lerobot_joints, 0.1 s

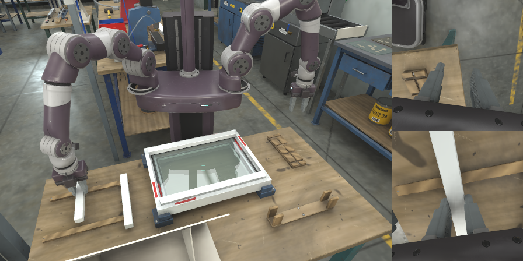R joints 26 48 19 88 -7 28 -37, 424 -380 54, -7 -2 -100, -29 96 0, 25. L joints 100 23 28 114 -1 15 -99, 7 499 120, -1 1 -100, 1 100 1, 44. Torso joints 770. Base. Camera 975 41 741, -79 -1 -61, 0 100 -1
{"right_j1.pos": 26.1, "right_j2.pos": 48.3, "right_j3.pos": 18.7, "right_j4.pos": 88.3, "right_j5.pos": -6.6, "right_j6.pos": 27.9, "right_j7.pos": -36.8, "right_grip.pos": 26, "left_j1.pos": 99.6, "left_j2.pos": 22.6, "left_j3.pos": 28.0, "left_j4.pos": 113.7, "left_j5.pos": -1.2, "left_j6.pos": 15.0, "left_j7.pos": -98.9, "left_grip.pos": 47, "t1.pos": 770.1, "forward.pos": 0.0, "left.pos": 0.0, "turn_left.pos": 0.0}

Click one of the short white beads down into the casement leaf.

{"right_j1.pos": 21.1, "right_j2.pos": 43.6, "right_j3.pos": 18.3, "right_j4.pos": 91.3, "right_j5.pos": -5.5, "right_j6.pos": 30.6, "right_j7.pos": -33.0, "right_grip.pos": 0, "left_j1.pos": 99.6, "left_j2.pos": 22.6, "left_j3.pos": 28.0, "left_j4.pos": 113.6, "left_j5.pos": -1.2, "left_j6.pos": 15.1, "left_j7.pos": -98.9, "left_grip.pos": 47, "t1.pos": 770.1, "forward.pos": 0.0, "left.pos": -0.2, "turn_left.pos": 0.0}
